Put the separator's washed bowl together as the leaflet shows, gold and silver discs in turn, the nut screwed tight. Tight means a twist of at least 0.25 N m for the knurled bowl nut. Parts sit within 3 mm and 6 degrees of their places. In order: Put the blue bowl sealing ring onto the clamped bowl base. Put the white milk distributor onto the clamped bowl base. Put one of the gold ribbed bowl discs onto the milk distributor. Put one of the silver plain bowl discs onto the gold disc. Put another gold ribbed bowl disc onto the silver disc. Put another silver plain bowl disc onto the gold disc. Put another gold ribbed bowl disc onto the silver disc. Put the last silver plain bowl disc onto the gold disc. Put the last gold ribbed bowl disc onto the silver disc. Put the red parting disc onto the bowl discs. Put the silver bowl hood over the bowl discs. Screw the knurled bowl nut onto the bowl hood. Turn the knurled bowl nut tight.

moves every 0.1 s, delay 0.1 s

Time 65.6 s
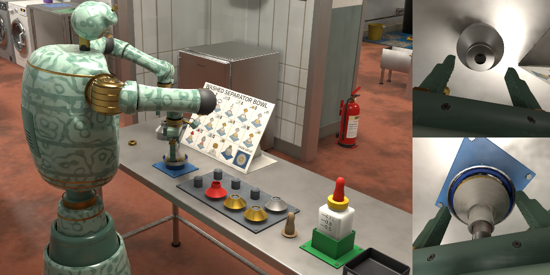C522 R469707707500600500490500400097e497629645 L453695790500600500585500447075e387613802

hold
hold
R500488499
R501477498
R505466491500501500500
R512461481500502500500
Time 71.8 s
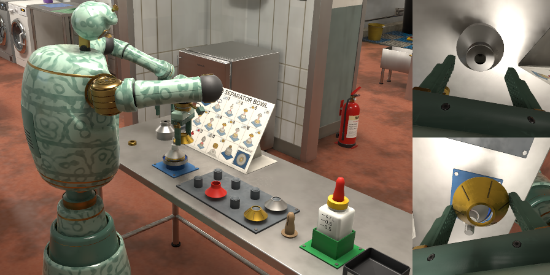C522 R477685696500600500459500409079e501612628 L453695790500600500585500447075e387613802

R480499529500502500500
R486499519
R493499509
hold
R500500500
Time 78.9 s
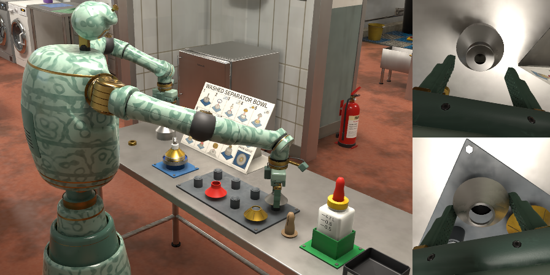C522 R560709622500600500490500400079e496632597 L453695790500600500585500447075e387613802

R480454518
R471460525
R465470531
R461478535
R459487537
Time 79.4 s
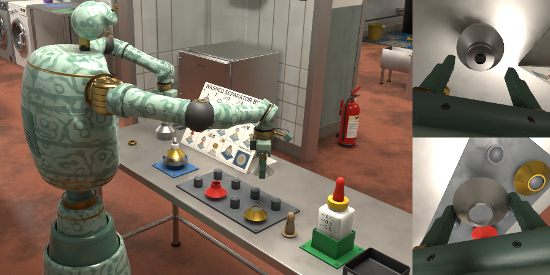C522 R546688635501600500490500400079e493620587 L453695790500600500585500447075e387613802

R458493538
R458496538e505493510
R457498539
R457499539500500501500
R457500538
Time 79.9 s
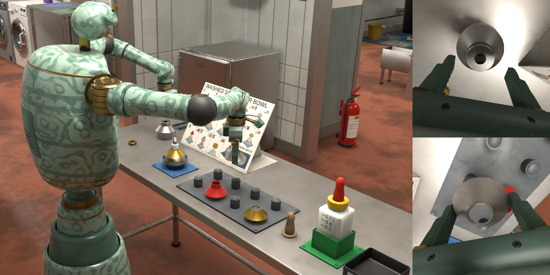C522 R524685656501600500490500400079e495617590 L453695790500600500585500447075e387613802

R458500538
R458499539
R458499538
R458499538500499501500
R458499538e506493541
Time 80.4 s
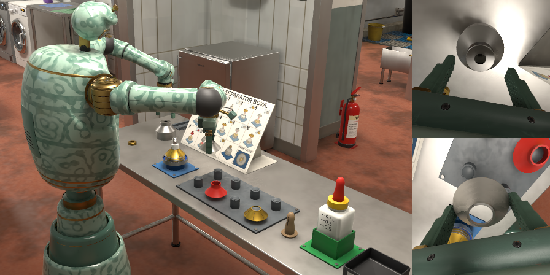C522 R502685677501600500490500400079e499615604 L453695790500600500585500447075e387613802

R458499538
R458499538
R458499538
R461499535
R464499532
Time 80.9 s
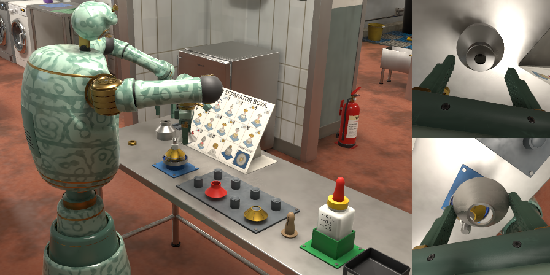C522 R479685698500600500491500400079e501613628 L453695790500600500585500447075e387613802

R473499524
R482499516
R491499507
hold
R500500500
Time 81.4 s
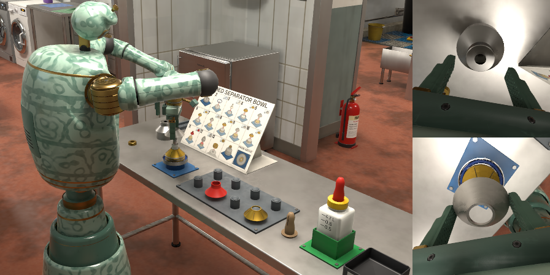C522 R469685707500600500491500400079e498612643 L453695790500600500585500447075e387613802

hold
R500502500
R500513500
R500525500
R501535500
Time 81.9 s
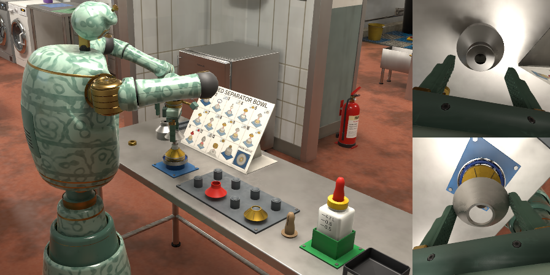C522 R469689707500600500491500400079e498614644 L453695790500600500585500447075e386613802

R500540500
R500532499500501500500
R500519500500501500518
R500509500
hold
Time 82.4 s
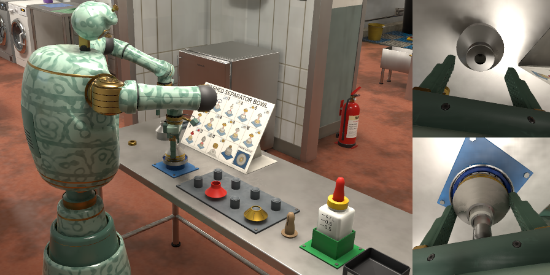C522 R469705707500600499490499400093e497626645 L453695790500600500585500447075e386613802

hold
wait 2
R499489499
R501478497
R509469487
R517467476
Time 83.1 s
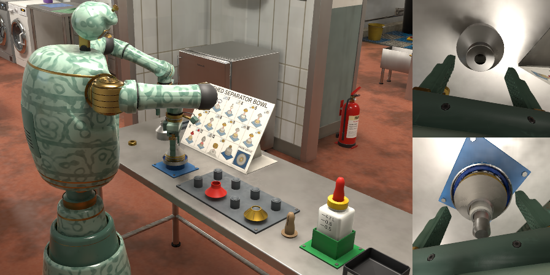C522 R469701707500600500490500400097e497623644 L453695790500600500585500447075e386613802

R524475466
R528486459
R530495456500500500500
R531500456
R531504456
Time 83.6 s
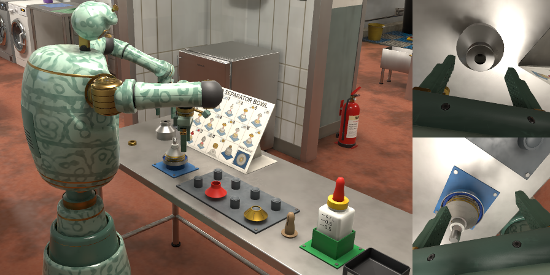C522 R482690689500600501490501400097e501616622 L453695790500600500585500447075e386613802

R531506457
R531507457
R531507457
R531507457
R530507457
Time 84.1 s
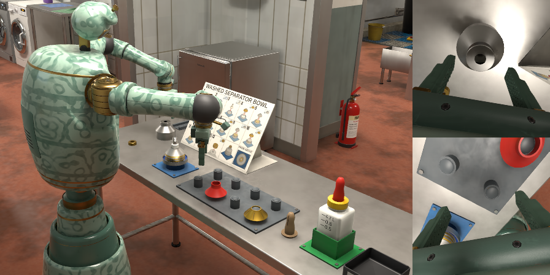C522 R499693665500600500490500400097e497619596 L453695790500600500585500447075e386613802

R530508457e485501469
R531507457
R531506457500500499500
R530507457
R530507457
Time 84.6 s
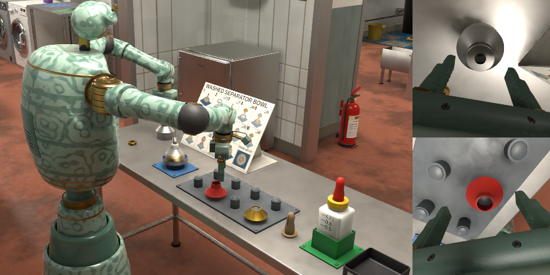C522 R516697642500600500491500400097e488620578 L453695790500600500585500447075e386613802

R531507458
R531507458
R530507458
R528506460
R525505465
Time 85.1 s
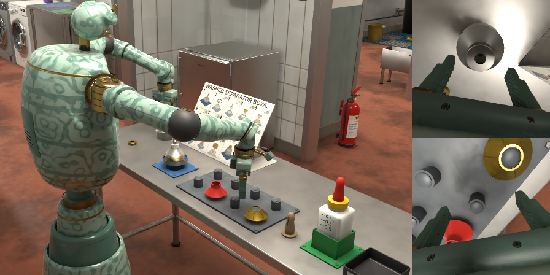C522 R532701618499600500491500400097e483622571 L453695790500600500585500447075e386613802

R519504474
R512502484e502498502
R506501492
hold
hold
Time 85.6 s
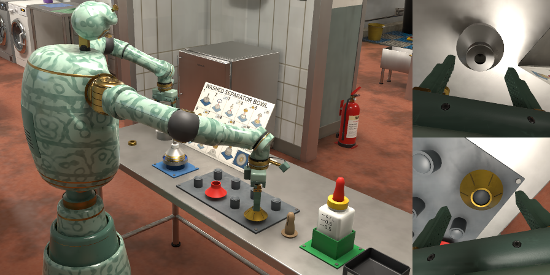C522 R541703606500600500491500400097e483622571 L453695790500600500585500447075e387613802

hold
hold
hold
R499500501
hold
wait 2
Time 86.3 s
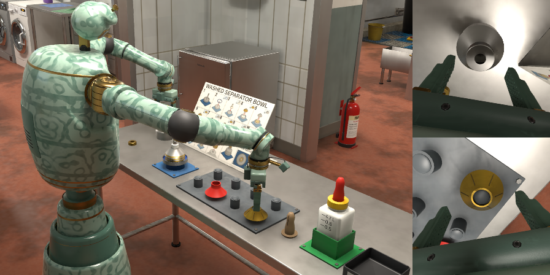C522 R541703606500600500491500400097e483622572 L453695790500600500585500447075e387613802

R499514500
R498528500
R499529499
R500522500
R499513500
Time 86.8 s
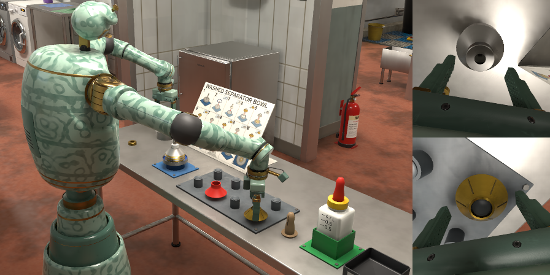C522 R541714606499600500491500400097e485625574 L453695790500600500585500447075e387613802

R499505500
hold
hold
R500499500500500500460
R500499500500500500460
R500499500500500499460
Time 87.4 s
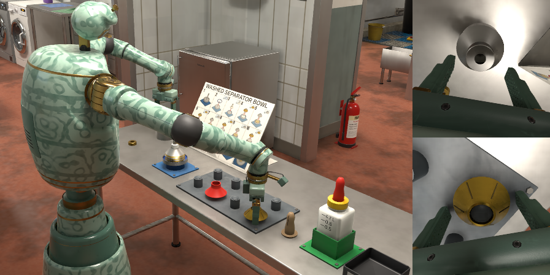C522 R541716606500600500491500400091e485627575 L453695790500600500585500447075e387613802

R500499500500500499490
R499498500500500500490
R499488500500500500490
R498476501
R495462505500501500500
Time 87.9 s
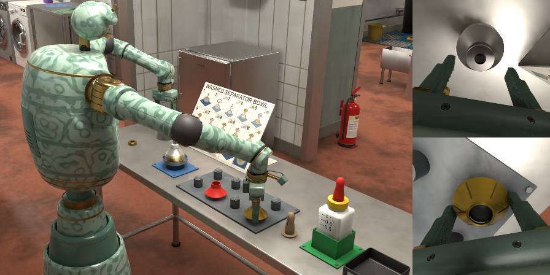C522 R541714606500600500491500400079e485626574 L453695790500600500585500447075e387613802

R490453512500502501500
R484453522500502501500
R478460530500502501500
R472470537500502501500e501490501
R468479542500503501500e506491507
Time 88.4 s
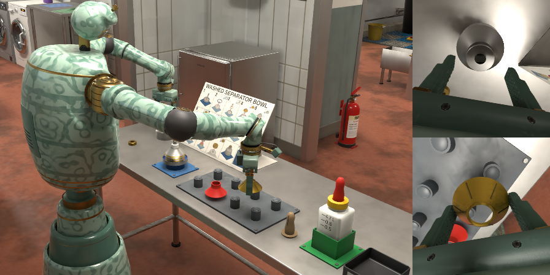C522 R535692615501600500488500401079e481620569 L453695790500600500585500447075e387613802

R467487545500503501500
R466493546500502501500
R466497546500502501500
R467499545
R466500546501502501500e518495528
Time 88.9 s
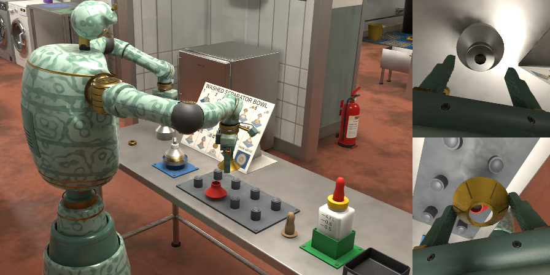C522 R518686639501600499483500401079e486617575 L453695790500600500585500447075e387613801

R466500546501502501500
R467498545500502500500
R467498545500502500500
R467499545
R466500546501502501500
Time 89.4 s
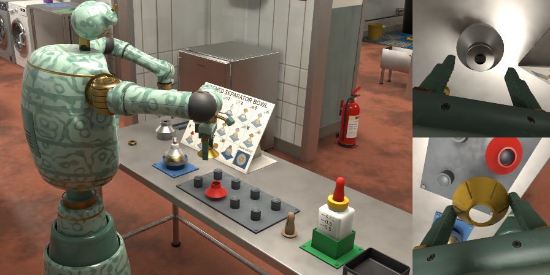C522 R500685664501600499479500402079e496615593 L453695790500600500585500447075e387613802

R466500546
R467499545500502500500
R467499545500502500500
R467499545501502500500
R469499542
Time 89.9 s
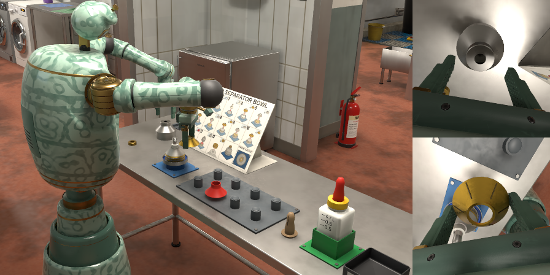C522 R482686689500600499476499403079e501613622 L453695790500600500585500447075e387613802

R472499538501501500500
R479499529
R486499519500501500500
R493499509
hold
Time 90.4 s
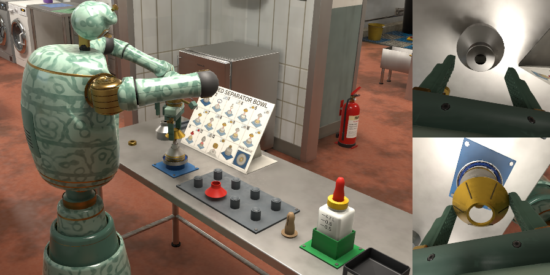C522 R469685707501600500474500404079e498612643 L453695790500600500585500447075e387613802

hold
hold
hold
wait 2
R501500499
hold
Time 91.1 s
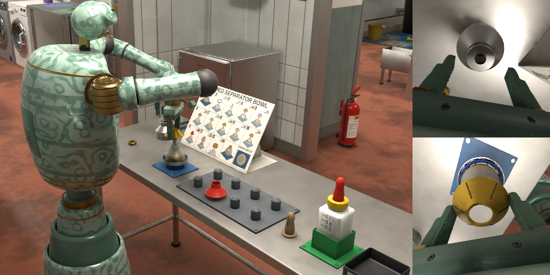C522 R469685708500600500474500404079e497612644 L453695790500600500585500447075e387613802

R500499499
hold
hold
R500512500
R500525500
R500534500
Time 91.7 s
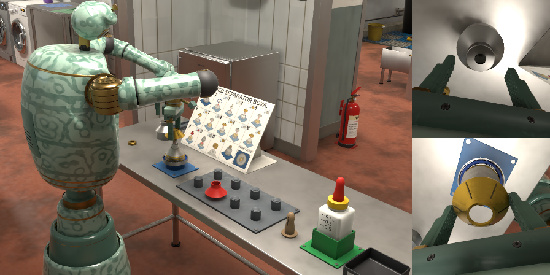C522 R469687707500600500474500404079e498614644 L453695790500600500585500447075e387613802

R500536500501500500500
R499529500
R499518500501500500518
R500508500
hold
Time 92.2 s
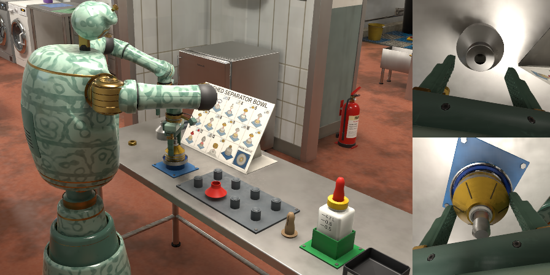C522 R469703707500600500474500404094e497625645 L453695790500600500585500447075e387613802

R500500500
hold
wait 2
R500488498
R503477494
R512476480
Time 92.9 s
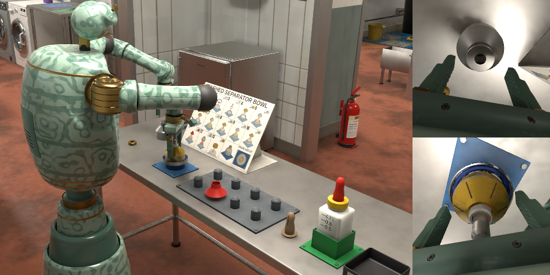C522 R469702707500600500474500404097e497624644 L453695790500600500585500447075e387613802

R521481465
R527489456
R530497452
R530504452
R530507452
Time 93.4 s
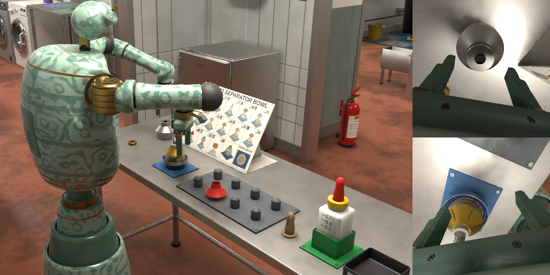C522 R480694689500600501474501404097e501618623 L453695790500600500585500447075e387613802

R529509452
R529510453e490501453
R529510453e487501455
R529509453
R527508455
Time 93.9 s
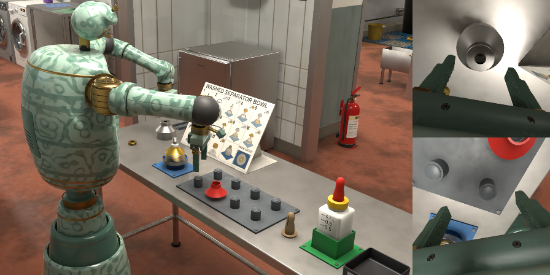C522 R496699663500600501474500404097e496620595 L453695790500600500585500447075e386613802

R525508460
R519506470
R513503481
R506501491
hold
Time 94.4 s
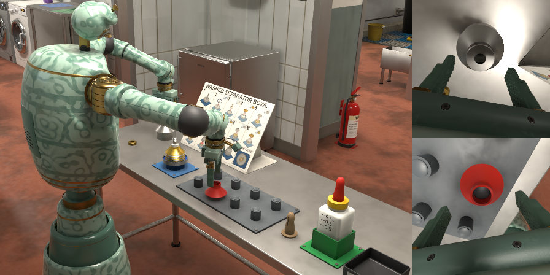C522 R508702645499600500474500404097e489622580 L453695790500600500585500447075e386613802

hold
hold
hold
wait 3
R500516501500500499500
R501531501
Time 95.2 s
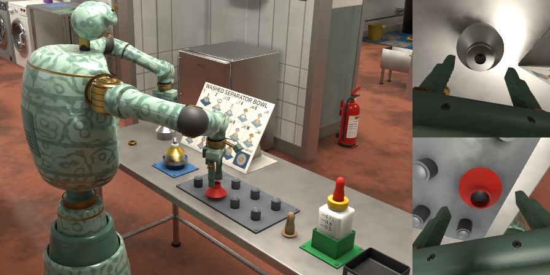C522 R508703644500600500474500404097e489622579 L453695790500600500585500447075e387613802

R501531501
R501521500
R500512500
R499505500 L499499500
hold
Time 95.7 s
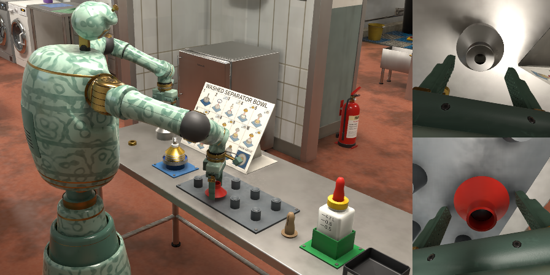C522 R509715645500600500474500404097e490627583 L453695790500600500585500447075e387613802

hold
R500499500500500500460
R500500500500500500460
R500500500500500500460
R499500500500500500490
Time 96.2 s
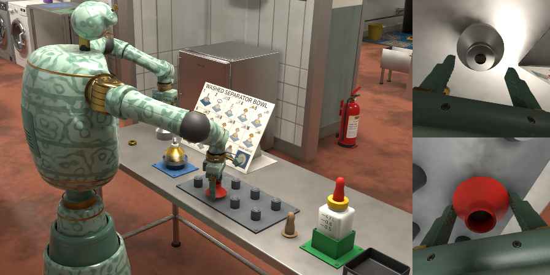C522 R509716645500600500474500403079e490628583 L453695790500600500585500447075e386613802

R499498500500500500490
R499488500500501500490
R499476501
R496463505500501500500e499483495
R492454512500502500500e502479501
R485455522499503500500
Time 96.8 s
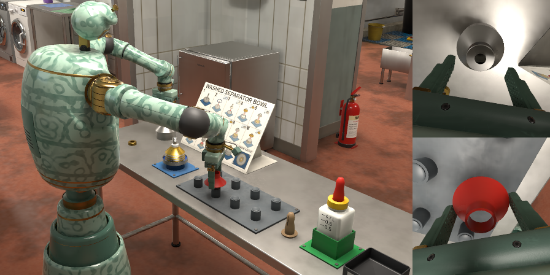C522 R508704646501600500472501404079e490623581 L453695790500600500585500447075e386613802

R479461531499503501500
R475470538500503501500
R473479542500504501500
R471487545500504500500
R470492547500503500500
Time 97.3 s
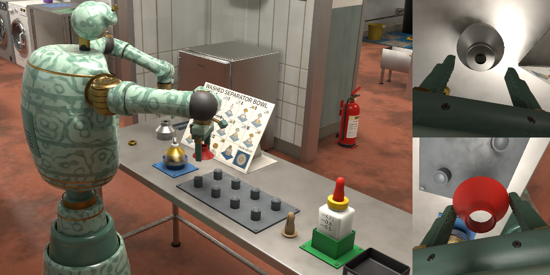C522 R496687666500600500465500406079e496615593 L453695790500600500585500447075e386613802

R470496546500503501500
R470498546501503501500
R470499546501503500500
R470499546
R471499545501502500500
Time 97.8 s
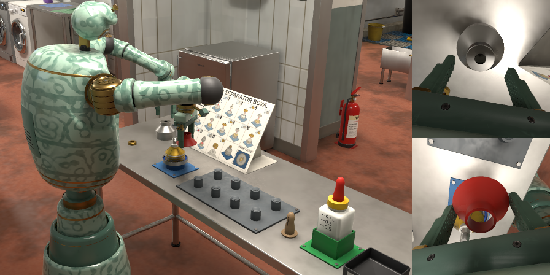C522 R480686691500600499460499408079e501612622 L453695790500600500585500447075e386613802

R474499540501503500500
R481499530
R488499519
R494500509
hold
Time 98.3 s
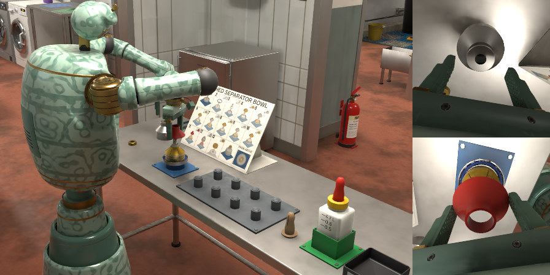C522 R469685708501600500458500409079e498611644 L453695790500600500585500447075e386613802

hold
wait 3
R500499499
R500499499500501500500
R500500499
hold
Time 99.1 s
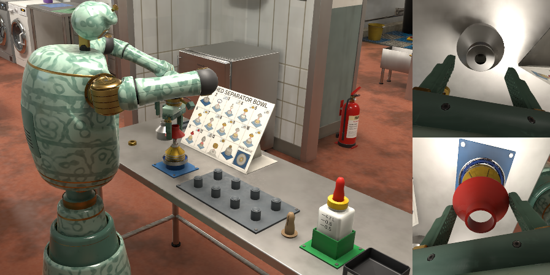C522 R469685708500600500457500410079e497611644 L453695790500600500585500447075e386613802

hold
R499510499
R499523499
R499532500
R499534500
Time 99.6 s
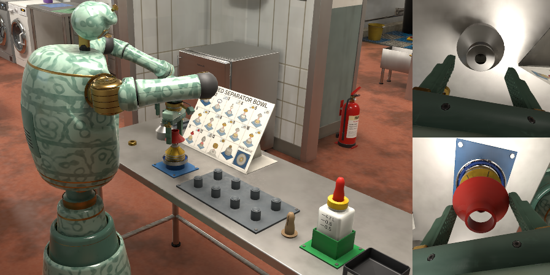C522 R469692708500600500457500410079e497614645 L453695790500600500585500447075e386613802

R499527500
R500517500500500500518
R499507500
hold
hold
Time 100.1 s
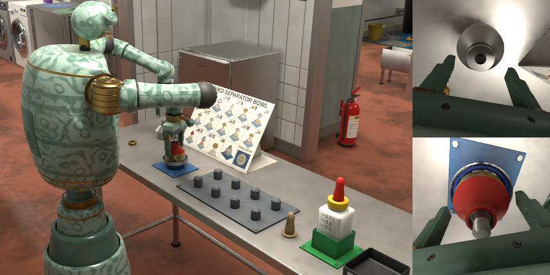C522 R469703708500600499457500410097e497623646 L453695790500600500585500447075e386613802

hold
hold
R502489498 L500509501
R505479495 L499519503
R516473486 L499522502
R528472476 L500519501
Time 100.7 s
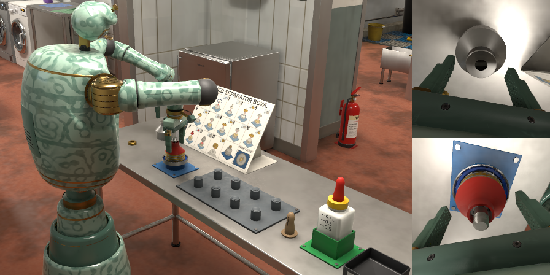C522 R471697706500600500457500410097e498620644 L453701791500600500585500447075e387615801

R535474469 L500512499
R538477467 L500505499500499500460
R538479467 L499501500500499500460
R539480466 L499499500500500500460
R539481466e497489460 L499499500500500500490
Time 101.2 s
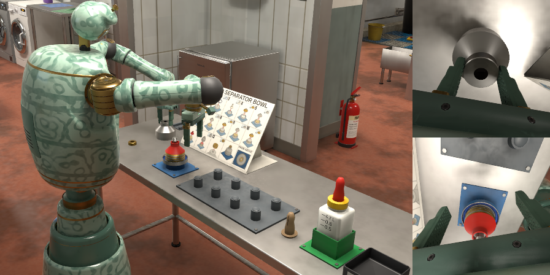C522 R490684689500600500457500410097e501612622 L453705791500600500585500448048e388618801

R538482467 L500499500500500500490
R536483469500500499500 L500499500500500500490
R533485472
R525488479
R516492486 L500497499
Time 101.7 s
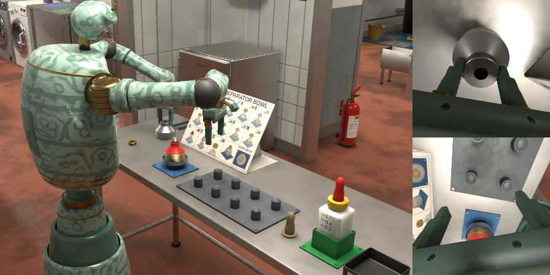C522 R510675673500600500457500410097e498608603 L453705791500600500585500448048e388618801

R508496493 L499487499
R502499498500500500500 L500474499
L501460495
L502449489
L503446480
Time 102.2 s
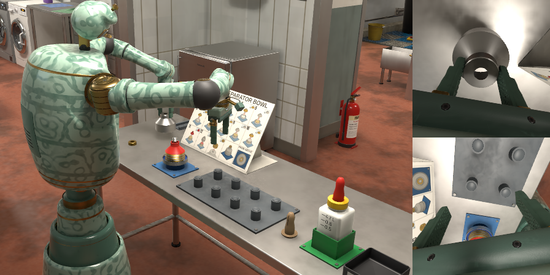C522 R513673670500600500457500410097e498608600 L453692789500600500585500448048e387613802

L505450472e504470495
L508459462e512472492
L510467453500500500500e519476488
L511477447e525479485
L511486445e529482482
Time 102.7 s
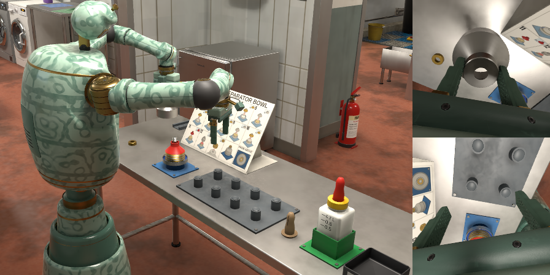C522 R513673670500600500457500410097e498608600 L457671771500600500586500448048e390599798

L512492443
L512497442
L511499443
L511499443499501499500
L511499444
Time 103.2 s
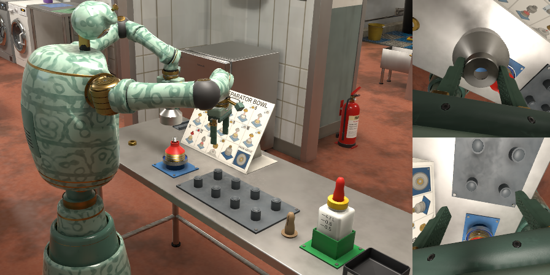C522 R513673670500600500457500410097e498608600 L463668740499600501585501448048e408591786

L511500444
L511500446
L510499451
L507499463
L505499476
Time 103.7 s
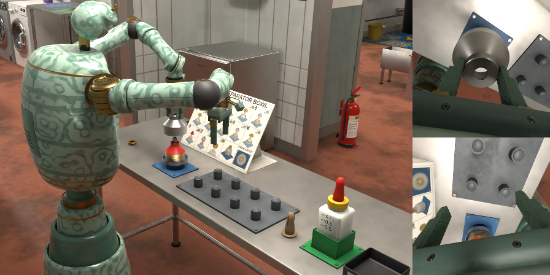C522 R513673670500600500457500410097e498608600 L469669712500600501585500447048e425589767

L502499489
hold
L500499500
hold
L499500500
L497508500500500501500
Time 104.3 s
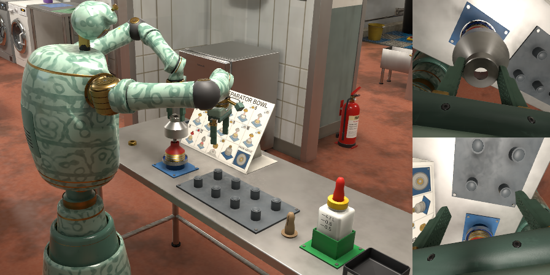C522 R513673670500600500457500410097e498608600 L470669708500600500585500448048e428589762

L495517500
L496525500
L498527500
L499527500
L499526500
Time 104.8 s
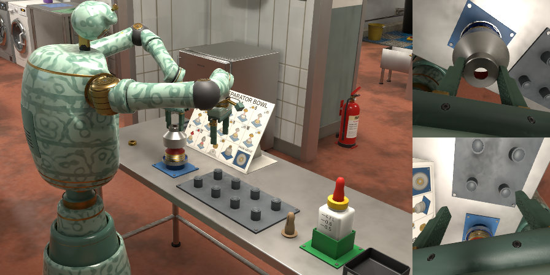C522 R513673670500600500457500410097e498608600 L468680708499600500585501448048e430595762

L499526500
L499524500
L499519500
L499513500500500500520
L499506499
